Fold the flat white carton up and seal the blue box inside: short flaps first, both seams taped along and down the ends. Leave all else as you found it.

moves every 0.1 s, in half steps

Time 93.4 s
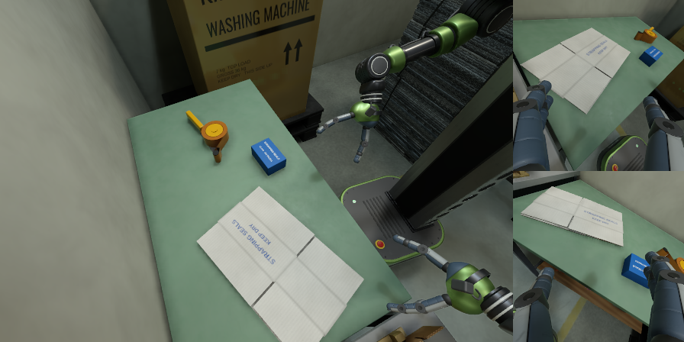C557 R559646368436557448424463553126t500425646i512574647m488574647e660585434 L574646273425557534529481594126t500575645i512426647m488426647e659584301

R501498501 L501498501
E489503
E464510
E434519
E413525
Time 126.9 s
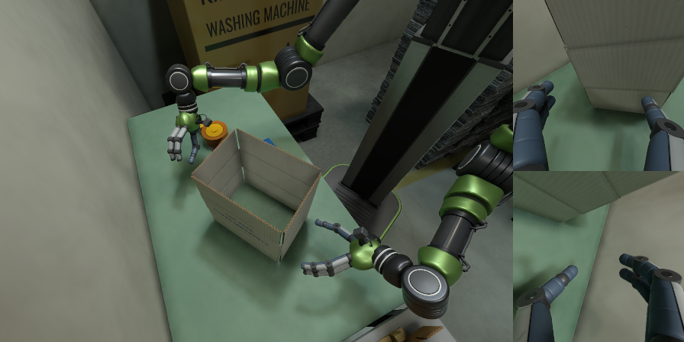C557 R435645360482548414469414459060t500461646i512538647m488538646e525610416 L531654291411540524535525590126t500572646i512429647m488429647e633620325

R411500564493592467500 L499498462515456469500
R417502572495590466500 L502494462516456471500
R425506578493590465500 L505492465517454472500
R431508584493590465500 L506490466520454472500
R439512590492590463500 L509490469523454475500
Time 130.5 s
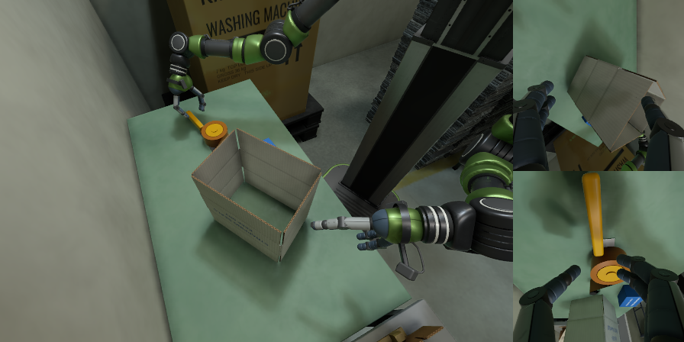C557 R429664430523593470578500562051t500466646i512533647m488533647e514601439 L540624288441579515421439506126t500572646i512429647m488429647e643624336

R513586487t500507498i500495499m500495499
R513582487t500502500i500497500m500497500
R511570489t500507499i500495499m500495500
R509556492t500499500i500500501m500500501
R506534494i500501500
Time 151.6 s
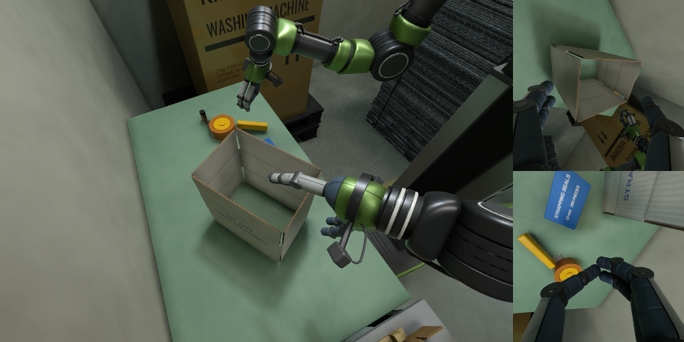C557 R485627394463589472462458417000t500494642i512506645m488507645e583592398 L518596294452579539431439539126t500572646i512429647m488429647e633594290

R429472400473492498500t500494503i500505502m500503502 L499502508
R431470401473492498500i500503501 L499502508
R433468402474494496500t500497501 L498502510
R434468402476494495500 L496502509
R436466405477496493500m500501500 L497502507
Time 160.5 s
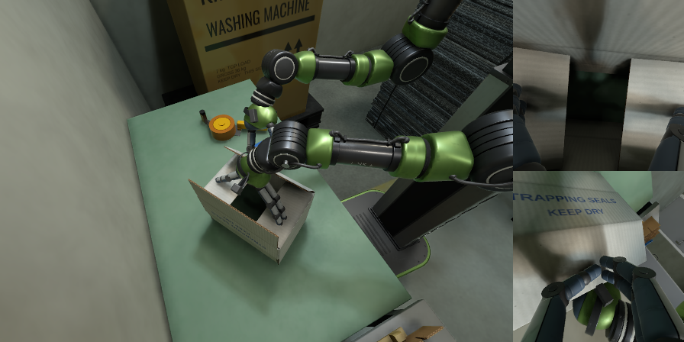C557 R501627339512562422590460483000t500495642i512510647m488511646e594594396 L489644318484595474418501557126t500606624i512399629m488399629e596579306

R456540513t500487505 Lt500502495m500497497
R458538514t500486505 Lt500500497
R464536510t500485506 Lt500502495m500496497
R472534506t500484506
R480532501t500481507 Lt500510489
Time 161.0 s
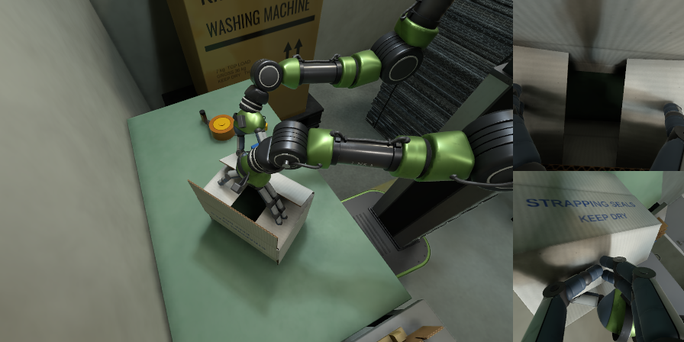C557 R493633341512561422590460483000t500498641i512511647m488511646e587593395 L489644318483595474418501558126t500596631i512399629m488396627e596579306

R487530499t500477508 L510516497497498497500t500513487
R492530499t500475508 Lt500515486
R496528500t500476507i500497499 Lt500513486m500501500
Rt500480505 Lt500504494m500501501
Lt500505492m500502501
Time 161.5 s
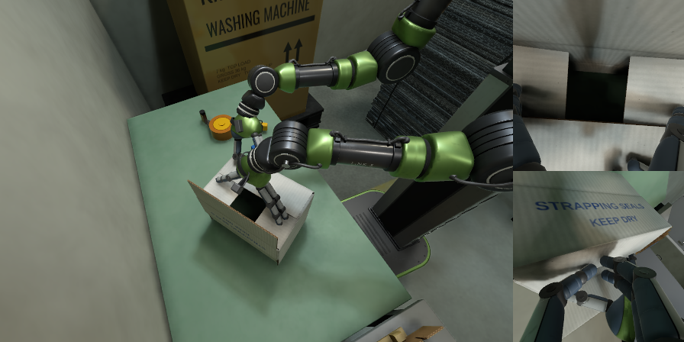C557 R491636341512561422590461483005t500489645i512511647m488511646e586592395 L489644318483595474418501557126t500606625i512399629m488395627e596579306

Lt500505492m500502501
R502518501 Lt500504492
Lt500505491m500502501
Rt500480505 Lt500505491
Lt500505491
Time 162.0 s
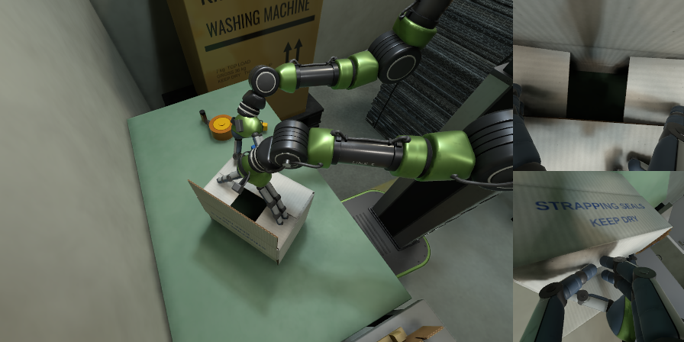C557 R491636341511561421591461483004t500489645i512510646m488511646e586592395 L489644318483595473418502557126t500606624i512399629m488397628e596579306

Lt500503493
Lt500503494
Lt500501495
Rt500479505 Lt500501495
L505500498t500487509i500510506m500510506
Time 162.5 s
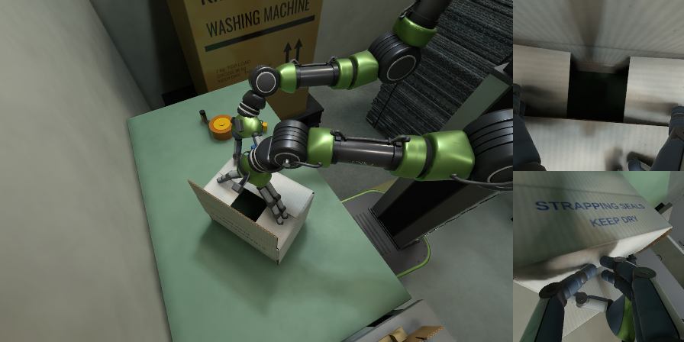C557 R491636341511561421591461483005t500489645i512510646m488511646e586592395 L489644318484595473418502557126t500604626i512399629m488398629e596579306

L505480498t500487510i500513509m500514509
L504450500501500498500t500484511i500513508
L503422499503500499500t500487509i500511507m500513508
L503400499506500496500t500490507i500511507m500511507
Rt500478505 L501386498509502493500t500488508i500512508m500512508
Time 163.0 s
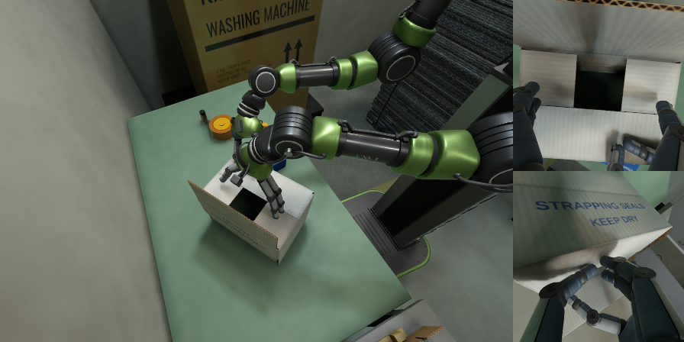C557 R491636341511561421590461483004t500489645i512510646m488511646e586593395 L490633318485596474418502557126t500588637i512416640m488414639e598580306

L498384495514502490500t500489507i500511506m500511507
L495384490517504489500t500488506m500511505
L487404467520504486500t500493503i500506502m500505503
L475436435523506483500t500497502i500504501m500504501
Rt500477505 L467470406529506479500t500494503i500505502m500505502
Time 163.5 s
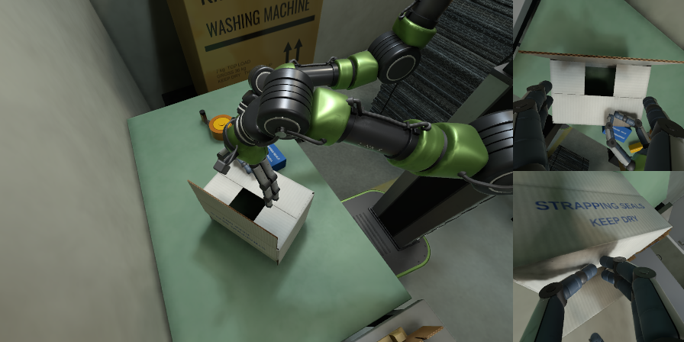C557 R491636341511561421591461483005t500489645i512510646m488511646e586592395 L489611314492599487420502560126t500575645i512428646m488426646e590575302

Rt500477506 L463490390532506478500t500484505i500511504m500513504
L464508397529506479500t500496501i500503501m500503501
L471532414525504484500t500493502i500506502m500506502
L483552444517504489500t500491501i500508501m500508501
L494562472t500506497i500495498m500495498
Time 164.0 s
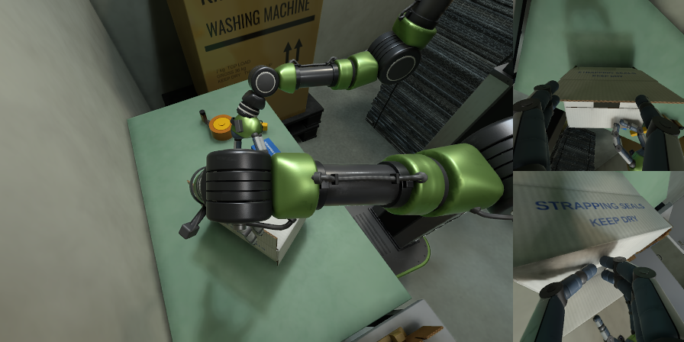C557 R491636341511561421591461483005t500489645i512510646m488511646e586592395 L482614294506600507422500563109t500563649i512437649m488436649e578563289

Rt500477505 L503554499
L511534517
Rt500477505 L517514528497500503500
L521504534489500507500
Rt500476505 L524500539481498510500
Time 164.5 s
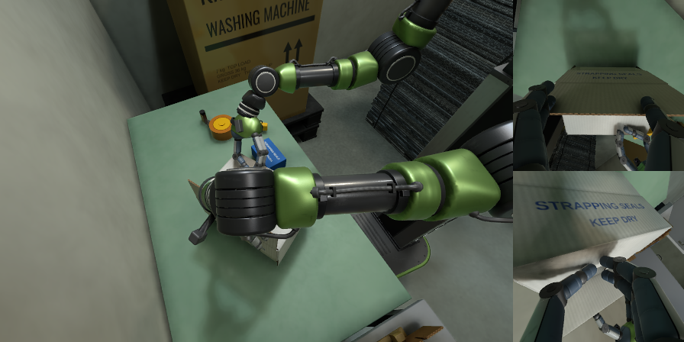C557 R491636341511561421591461483005t500489646i512510646m488511646e586593395 L484621297505600506423500563125t500571645i512430647m488429647e581566290

R503518503 L527502542476498512500
L530508546473498513500t500501500
L531512548473498515500
L531520548471498515500
L530526546471496515500
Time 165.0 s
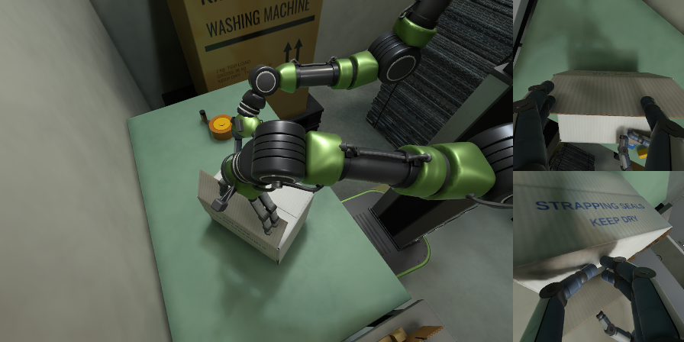C557 R491636341511561422590461483004t500489645i512510646m488511646e586593395 L490622304494599487421503562125t500572646i512429647m488429647e592576298

L526532540473496515500t500501500
Rt500475505 L521538534473496515500
L516544525474496518500
Rt500474505 L511548517474496518500
L505548508477496517500
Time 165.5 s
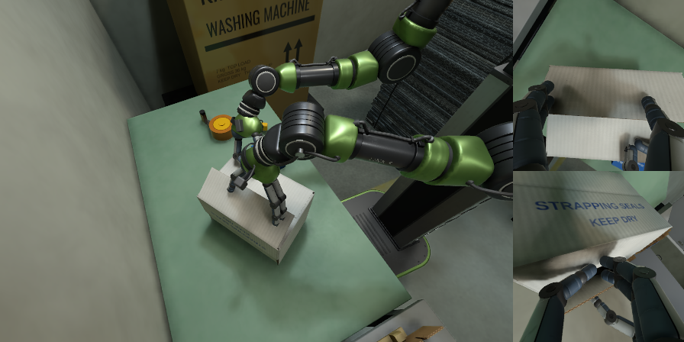C557 R491636341511561421590461483005t500489645i512510646m488511646e586592395 L493629310483593468419505559126t500573645i512429647m488427646e602582304

L503544503477498517500m500502500
Rt500475505 L504538501482504519500
L509526505490514526500t500499500m500504501
L514516508498524529500
L521506508502534529500t500499500m500506502
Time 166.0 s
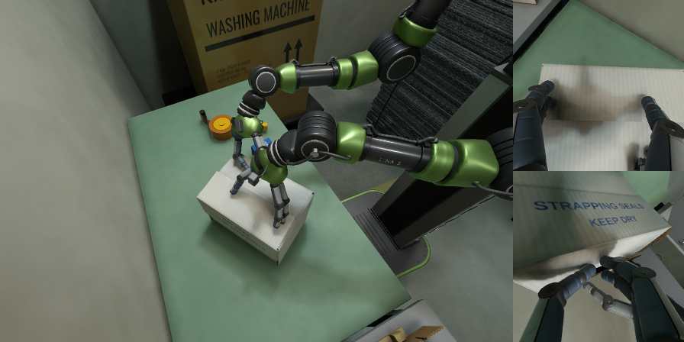C557 R491636341511561421591461483006t500488645i512510646m488511646e586592395 L494634311470586459421501561126t500573645i512429647m488426645e610587304

Rt500476505 L523502507502540522500
L522502504502544518500m500506503
L522506504501546515500
L522508504499548513500m500504502
Rt500477505 L522512504496548511500
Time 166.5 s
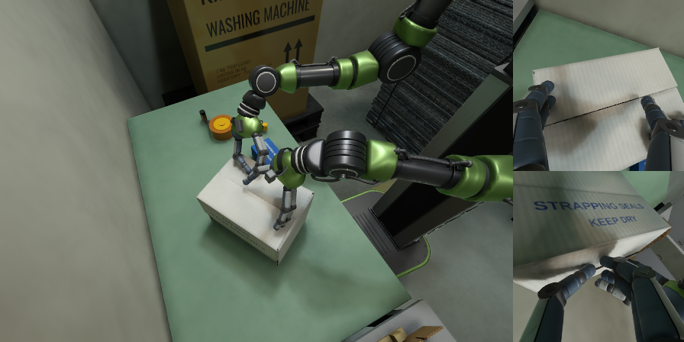C557 R491636340511561421591461483006t500487646i512510646m488511646e586592395 L499634313447580473445492583125t500572645i512429647m488430647e623592300

L523516502492546510500
R500518504 L523520502489546507500
R500514504t500478505 L522522500487546506500
R500512504t500478505 L520526499483542504500m500500501
R500508504t500479505 L518530498481538504500m500499500
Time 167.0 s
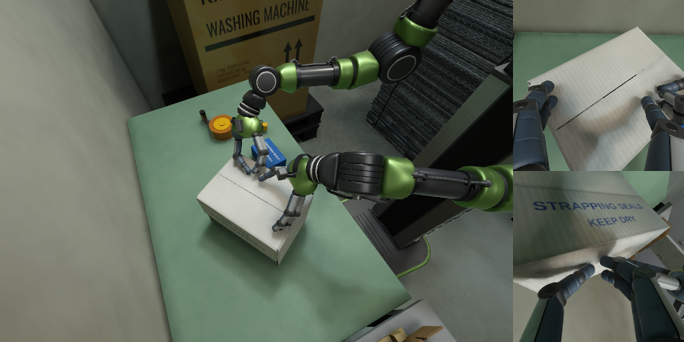C557 R491636340511561421591461483007t500486646i512510646m488511646e586592395 L504635314437576484472497596124t500572645i512429647m488432648e629594298

L513530499485528501500
R500510506t500483503 Lm500498499
Rt500485503 Lm500498499
Rt500486502 L503518497501504498500m500499500
Rt500487502 L503518497m500499500
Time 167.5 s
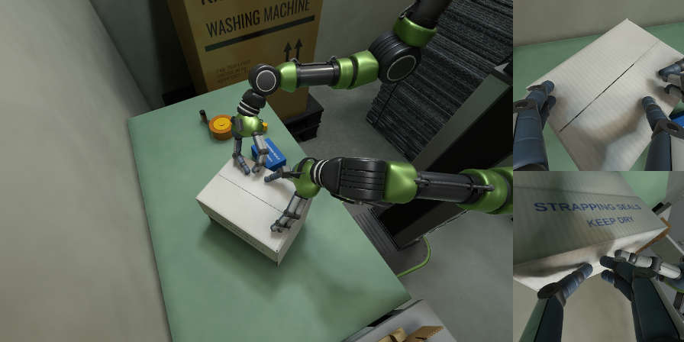C557 R491635341511561421591461483011t500483648i512510646m488511646e586592395 L505637314434574486486505599126t500573645i512429647m488430647e630594297

Rt500489502 Lm500499500
R500510504t500485501i500504500m500504500 Lm500499500
R500498504t500476500i500513500m500512500 Lt500498501
R500484506500504496500t500465497i500521500m500520500
R499470519487526482500t500458495i500524500m500524500
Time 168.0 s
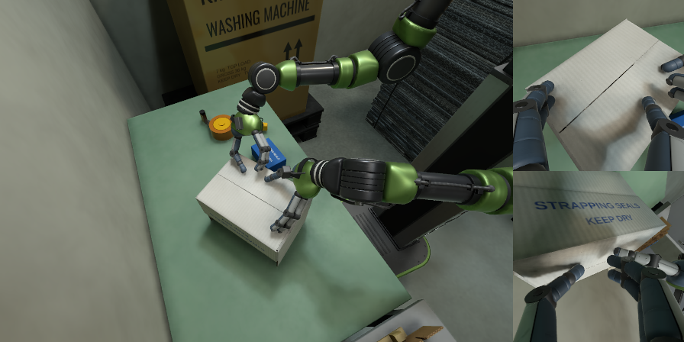C557 R491633341511560421590460482043t500464646i512524647m488524647e586593395 L505637315433573487486505599126t500573645i512429647m488429647e631594297

R497460535473548464500t500468495 Lt500498501
R498458551461568451500
R496458561454574446500t500495499 Lt500497501
R497468570453576444500t500513503
R496476573453576444500t500519503 Lm500501500
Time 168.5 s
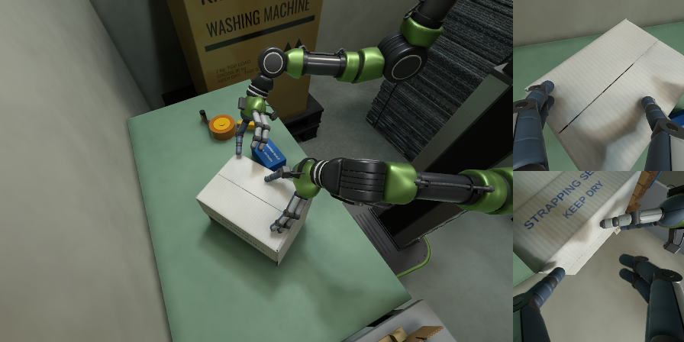C557 R490625351489538408560429463078t500443643i512538646m488538646e593594398 L505637315433574487487505599126t500573645i512429647m488428646e631594297

R497490576453576444500t500518502
R494500577453576444500t500510501 Lm500502501
R494510579453576444500
R493518581453576444500
R493524581453576444500t500501500 Lt500497502m500503501
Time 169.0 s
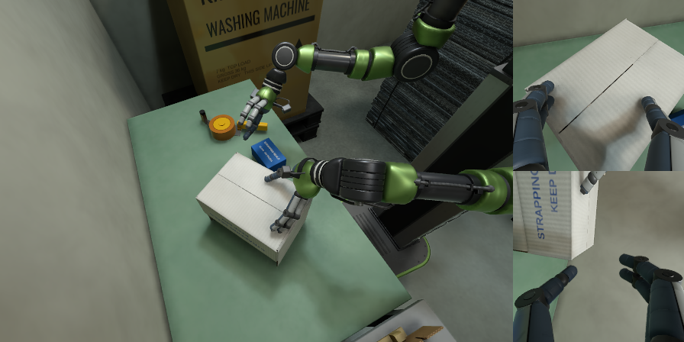C557 R487626369446519418500403478061t500460645i512538646m488538646e602595400 L505637315433574487487505599126t500573645i512429647m488428646e631594297

R493530581453576444500
R494534579452576445500
R493538581452576445500 Lm500503501
R495542581452578445500 Lt500496501
R495544581450578445500 Lm500503501
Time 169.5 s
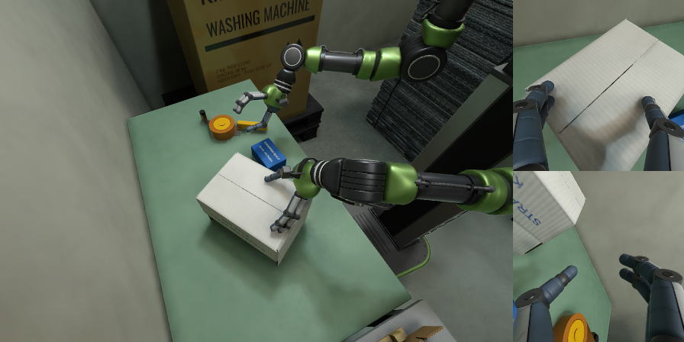C557 R485633387416523450461411524060t500461645i512538646m488538646e608596399 L505637315433573488487505599126t500573646i512429647m488428646e631594297

R495546581450578447500
R494548583449576449500 Lm500504501
R496550584449576449500 Lt500496501
R494550583449576449500
R495550581448576450500 Lt500495501m500504502
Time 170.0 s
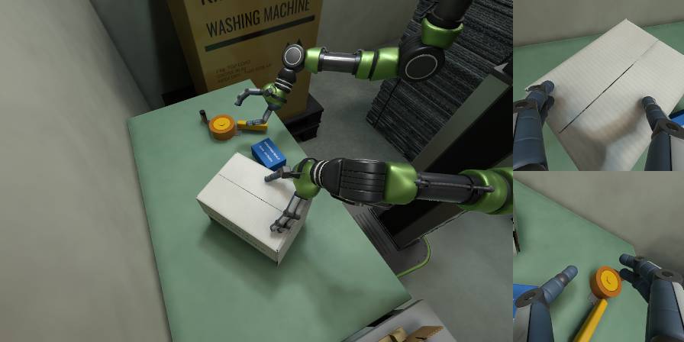C557 R484644406412545487461446575060t500461645i512538646m488538646e607596400 L505637315433573487487505599126t500573645i512429647m488428646e631594297

R495548580448576450500 Lm500505502
R499548577446576450500
R498544574446576450500 Lt500495502
R499540570448576450500
R498532561451572454500 Lm500506502
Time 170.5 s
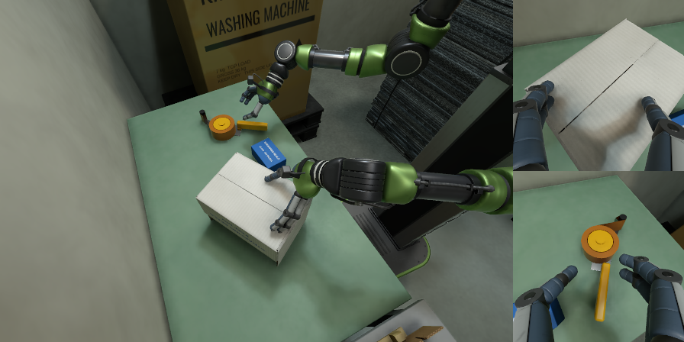C557 R483654423433574508499489599060t500461645i512538646m488538646e600595403 L505637315433574487487505599126t500573645i512429647m488428646e631594297

R500522540466552466500
R501512520481528482500
Lm500507503
R503500499 Lt500494503
hold
hold
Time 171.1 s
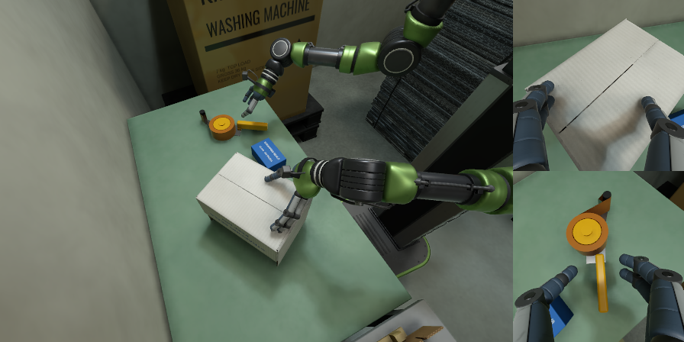C557 R483657427443582509516500599060t500461645i512538646m488538646e596594405 L505637315433574487487505599126t500573645i512429647m488428647e631594297

Lm500507502
Lt500494502
Lm500508502
hold
R499500497
hold
hold
Lt500493502m500509503
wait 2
R496518500t500505500i500495500m500495500 Lt500493502
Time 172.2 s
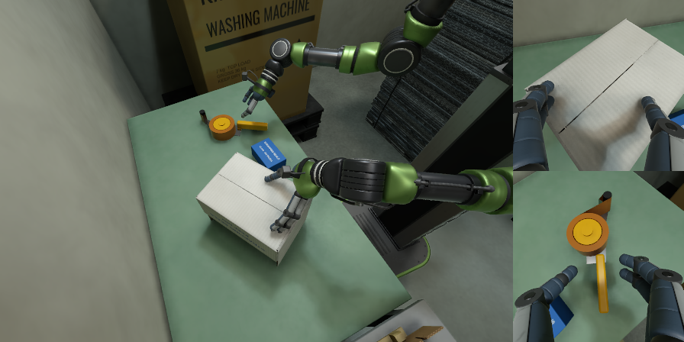C557 R483657427443582509516500599060t500461645i512538646m488538646e595594405 L505637315433574488487505599126t500572645i512429647m488428646e631594297

R489542500 Lm500510503
R483566500t500505500i500495500m500495500
R478580500t500505500i500495500m500495500
R478586500t500507499i500495499m500495499
R480582501t500503500i500497500m500497500 Lm500511503
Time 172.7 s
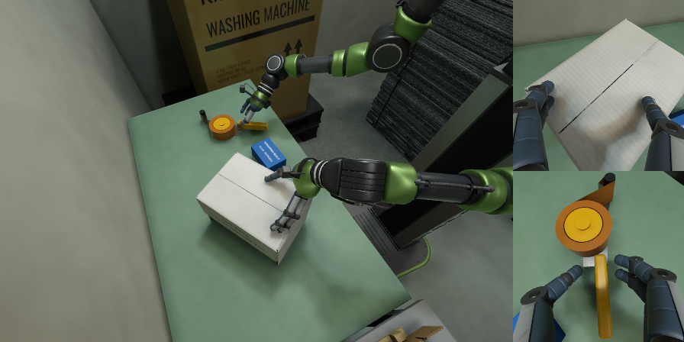C557 R479672427443582509516500599044t500470645i512530646m488530646e588593408 L505637315433574487487505599126t500573645i512429647m488428646e631594297

R485570501t500507498i500494499m500494499
R489556502t500499501i500500501m500500501 Lt500492502
R494534500
hold
Rm500501500 Lt500492503m500512504
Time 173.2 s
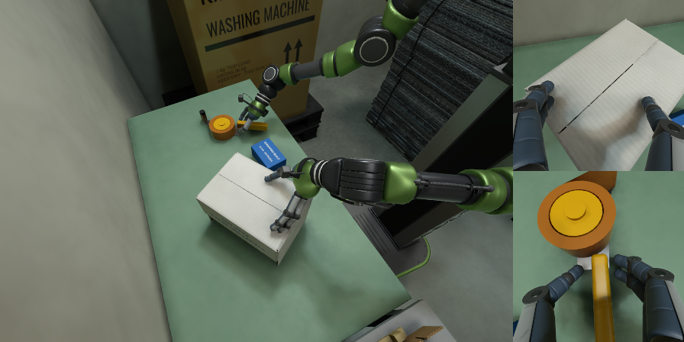C557 R477681427443582509516500599043t500469646i512529647m488529647e579590411 L505637315433574487487505599126t500572645i512429647m488428646e631594297

R501500498t500499500
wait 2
Lm500512503
Rt500506500i500494500m500495500
Lm500513503
Rt500506500i500494500m500495500
Rt500506500i500494500m500495500
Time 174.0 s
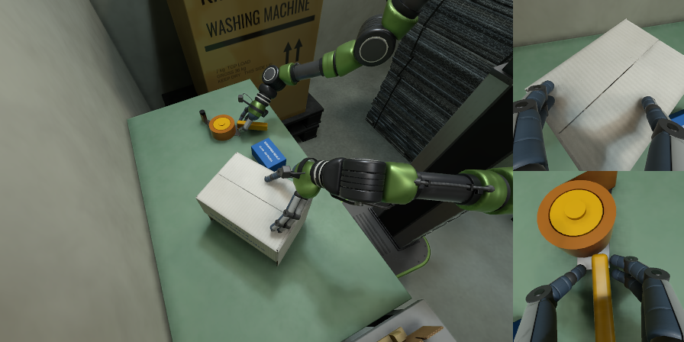C557 R477681427443582509516500599035t500474646i512525647m488526647e579590412 L505637315433574487487505599126t500573645i512429647m488428646e631594297

Rt500506500i500494500m500495500 Lt500491504m500513504
Rt500506500i500494500m500495500
Rt500506500i500499500m500495500
Rt500506500m500495500 Lt500491503m500513504
Rt500506500m500495500
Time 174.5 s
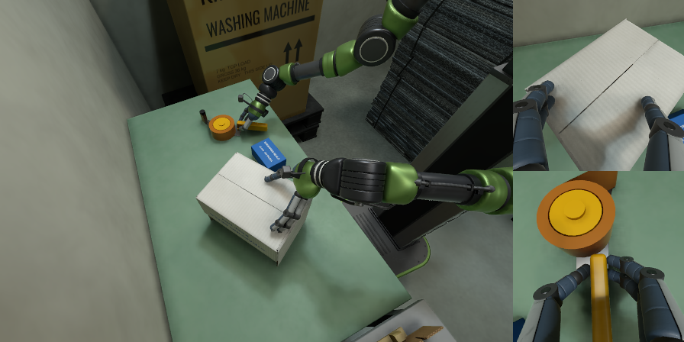C557 R477681427443582509516500599021t500482646i512520647m488519647e579590412 L505637315433574488487505599126t500573646i512429647m488429646e631594297

Rt500505498i500495498m500496499
Rt500515493i500486495m500488495
Rt500524487i500479492m500480491 Lm500514504
Rt500527485i500477491m500477490 Lt500491502
hold
hold
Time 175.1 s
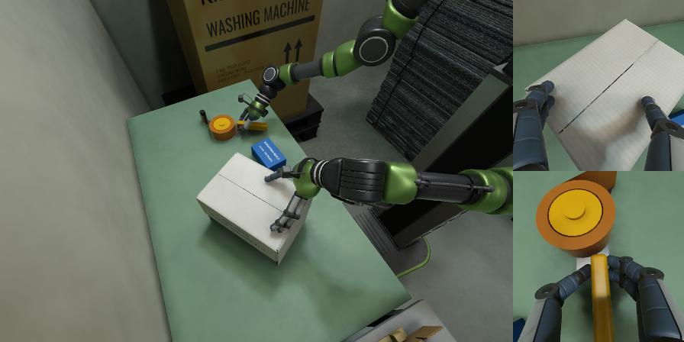C557 R477681427443582509516500599016t500485645i512518646m488518646e579590412 L505637315433574487487505599126t500572645i512429647m488428646e631594297

hold
hold
hold
hold
Lm500515504
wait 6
R501492498499500497500
R498482499498500493500
